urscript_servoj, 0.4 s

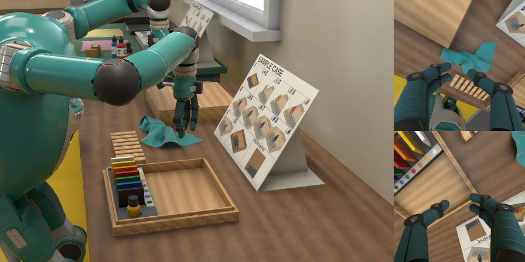R joints 93 68 -61 112 96 -95 -2, 454 -191 144, 0 1 -100, 39 92 1, 38, tips 0 -28 145, 12 27 147, -12 27 147. L joints 106 70 -65 122 -74 95 24, 392 161 198, 0 0 -100, 59 -81 0, 30, tips 0 24 145, 12 -23 146, -12 -23 146. Torso joints 440. Base. Camera 394 -1470 638, 7 93 -36, 100 -7 0
servoj([1.6289, 1.1829, -1.0581, 1.9510, 1.6721, -1.6591, -0.0313]) # right
rq_move(179) # right
set_thumb([0.000, -0.028, 0.145]) # right
set_index([0.012, 0.027, 0.147]) # right
set_middle([-0.012, 0.027, 0.147]) # right
servoj([1.8510, 1.2200, -1.1312, 2.1335, -1.2877, 1.6545, 0.4209]) # left
rq_move(195) # left
set_thumb([0.000, 0.024, 0.145]) # left
set_index([0.012, -0.023, 0.146]) # left
set_middle([-0.012, -0.023, 0.146]) # left
set_torso([0.440])
set_base([0.000, 0.000, 0.0000])

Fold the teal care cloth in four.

servoj([1.7041, 0.9421, -1.0888, 1.7435, 1.6130, -1.6910, -0.2867]) # right
rq_move(178) # right
set_index([0.012, 0.028, 0.147]) # right
servoj([1.8306, 1.1129, -1.1431, 2.1027, -1.3462, 1.6382, 0.2693]) # left
rq_move(189) # left
set_thumb([0.000, 0.025, 0.145]) # left
set_index([0.012, -0.024, 0.146]) # left
set_middle([-0.012, -0.024, 0.146]) # left
